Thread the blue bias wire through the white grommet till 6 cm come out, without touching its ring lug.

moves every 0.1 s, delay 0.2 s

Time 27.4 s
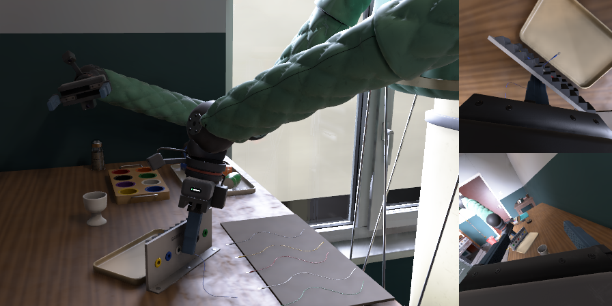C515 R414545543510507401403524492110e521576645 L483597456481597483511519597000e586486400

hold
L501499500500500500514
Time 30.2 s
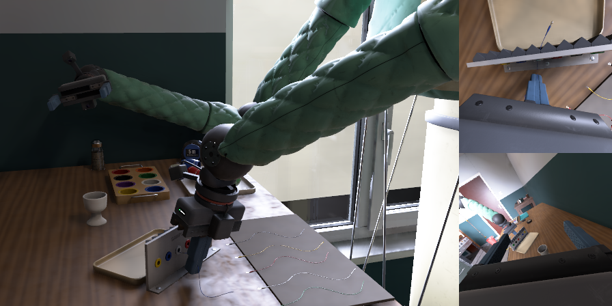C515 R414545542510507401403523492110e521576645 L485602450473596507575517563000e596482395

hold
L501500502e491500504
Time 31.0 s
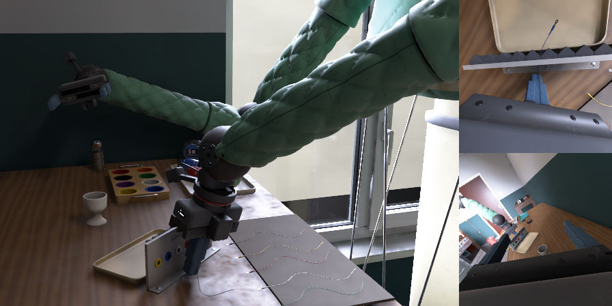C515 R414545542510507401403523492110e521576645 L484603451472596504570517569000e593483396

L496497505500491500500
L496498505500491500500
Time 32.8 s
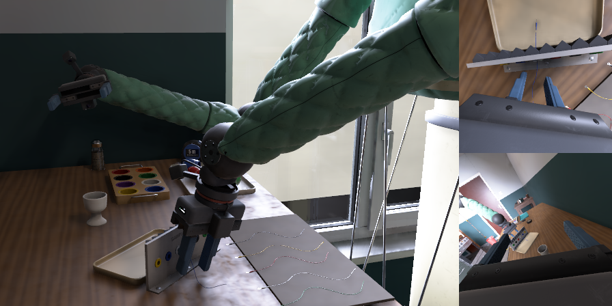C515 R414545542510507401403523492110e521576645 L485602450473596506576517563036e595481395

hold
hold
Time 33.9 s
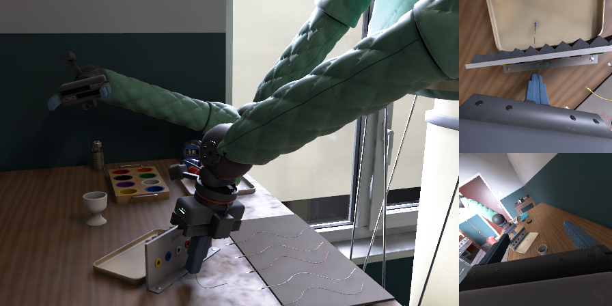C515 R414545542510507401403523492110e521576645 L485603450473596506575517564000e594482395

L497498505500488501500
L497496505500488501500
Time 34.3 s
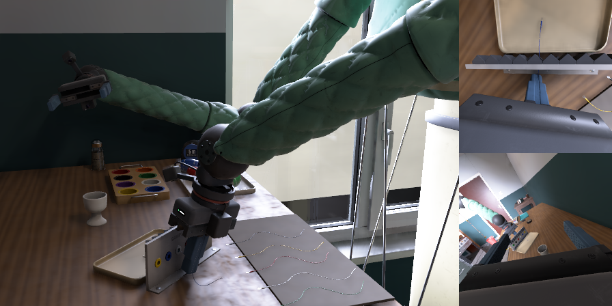C515 R414545542510507401403523492110e521576645 L483603452472596502565517574000e593484396

hold
hold
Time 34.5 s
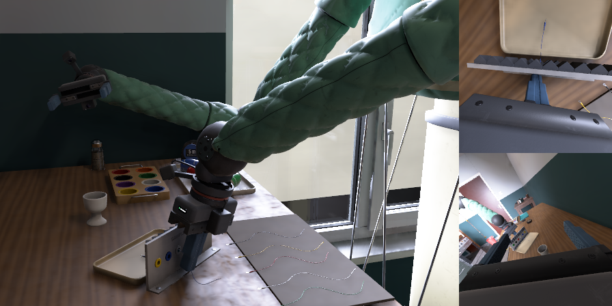C515 R414545542510507401403523492110e521576645 L482602453472596500559517579000e592484397

hold
hold
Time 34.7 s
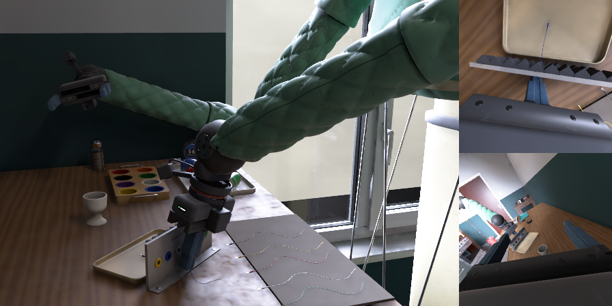C515 R414545542510507401403523492110e521576645 L482602453472596500558517580000e592485397

L501499501
hold
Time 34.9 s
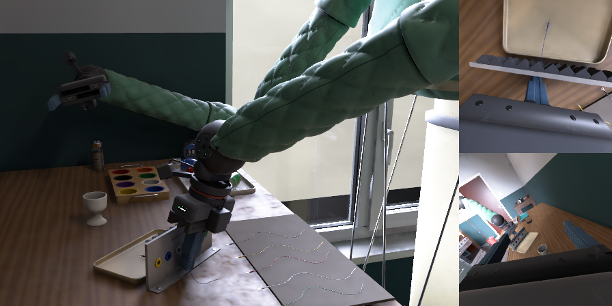C515 R414545542510507401403523492110e521576645 L482602453472596500558517580000e592485397

L501500502
hold
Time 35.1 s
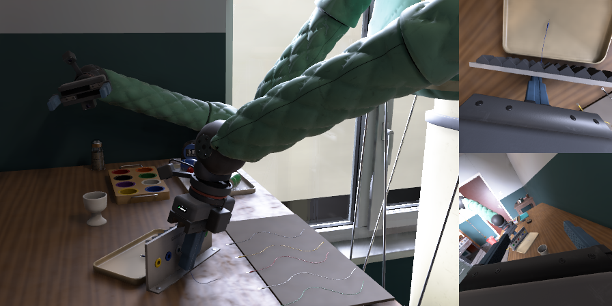C515 R414545542510507401403523492110e521576645 L482602453472596500558517580000e592485397

hold
hold
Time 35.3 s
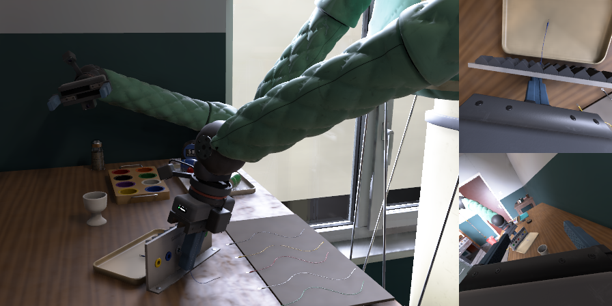C515 R414545542510507401403523492110e521576645 L482602453472596500558517580000e592485397

L502498500500500500514
hold
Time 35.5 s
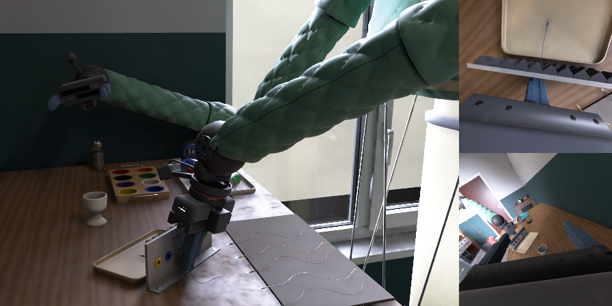C515 R414545542510507401403523492110e521576645 L482602453472596500558517580000e592485397

hold
L501499500
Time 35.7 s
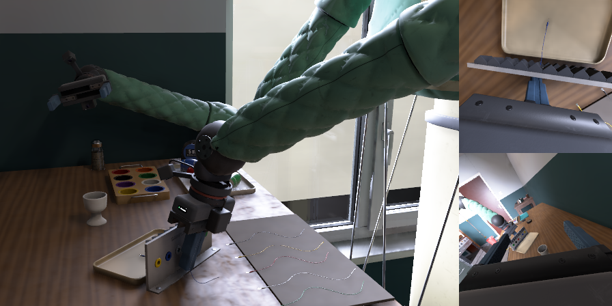C515 R414545542510507401403523492110e521576645 L482602453472596500558517580014e592485397

L501496500e494500503
L503491500e495497502
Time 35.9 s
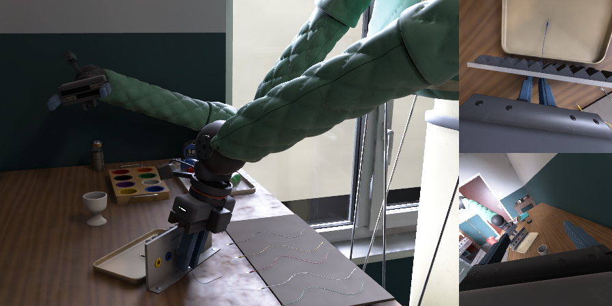C515 R414545542510507401403523492110e521576645 L482602453472596500558517580014e592485397

L505481500500500500516e499490499
L508471500
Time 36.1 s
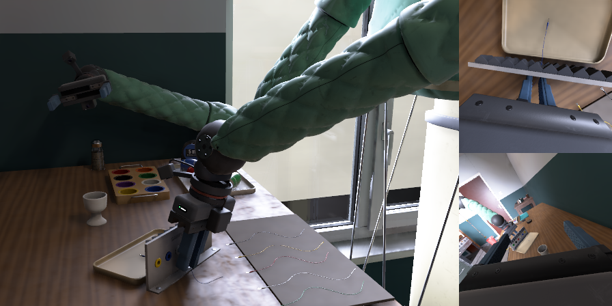C515 R414545542510507401403523492110e521576645 L483601453472596500558517580014e592483397

L509459500
L511452499
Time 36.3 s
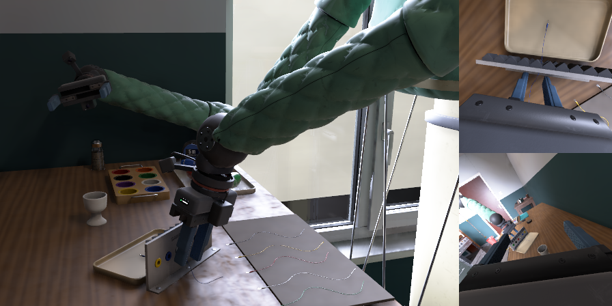C515 R414545542510507401403524492110e521576645 L484596453472596500558517580030e594480395

L510451498e512478493
L509457498e509480495
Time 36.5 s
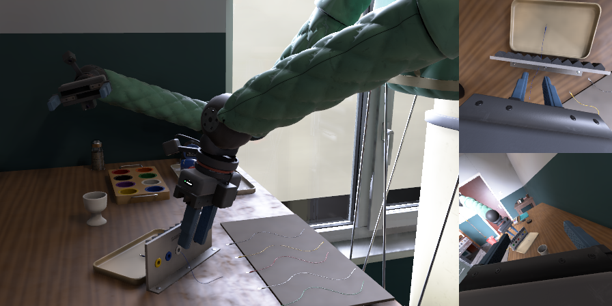C515 R414545542510507401403523492110e521576645 L486586453472596500558517580030e598475393

L507466499e505483497
L505476500
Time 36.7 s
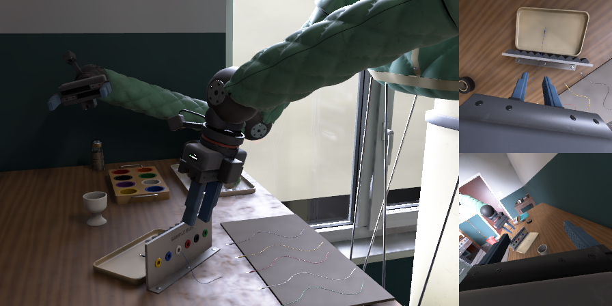C515 R414545543510507401403523492110e521576645 L487579452472596500558517580030e600473392

L503486499
hold
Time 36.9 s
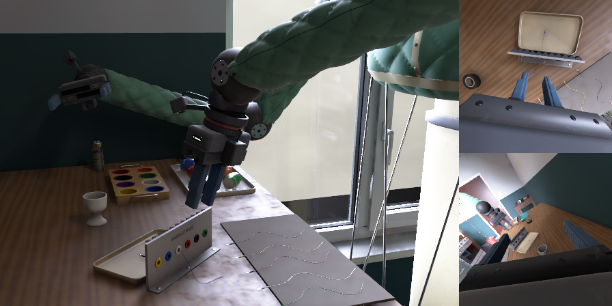C515 R414545542510507401403524492110e520577645 L489572452472596500558517580030e603467391

hold
hold
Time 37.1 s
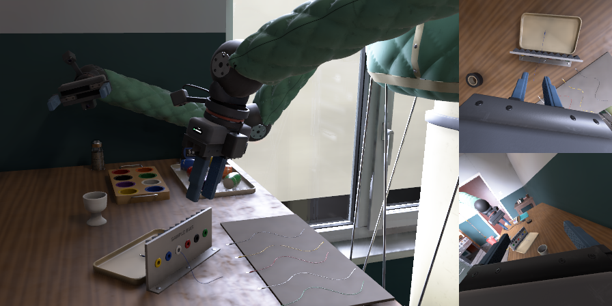C515 R414545542510507401403523492110e520577645 L489570452472596500558517580030e603466391

hold
hold
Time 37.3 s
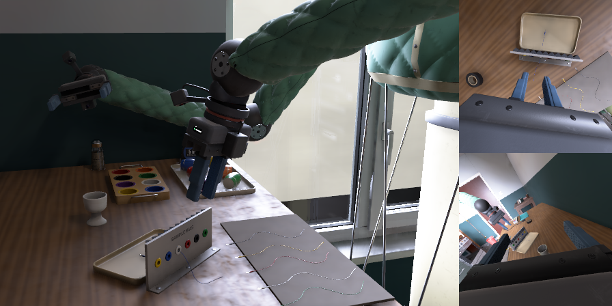C515 R414545542510507401403523492110e520577645 L489570452472596500558517580030e603467391

hold
hold
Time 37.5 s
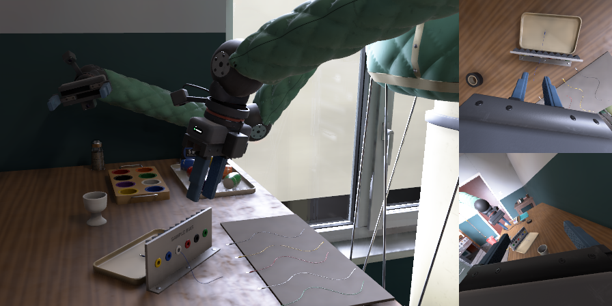C515 R414545542510507401403523492110e520577645 L489570452472596500558517580030e603467391

hold
hold
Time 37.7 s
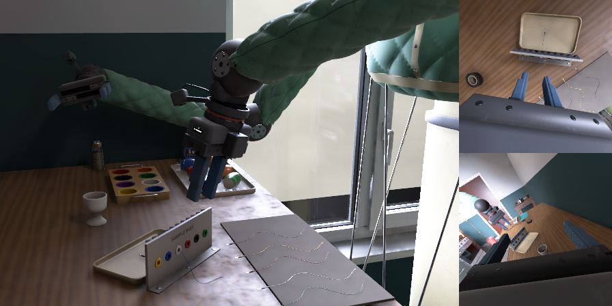C515 R414545542510507401403523492110e520577645 L489570452472596500558517580030e603467391

hold
hold
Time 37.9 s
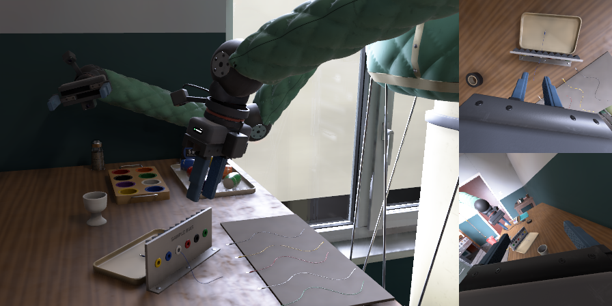C515 R414545542510507401403523492110e520577645 L489570452472596500558517580030e603467391

done
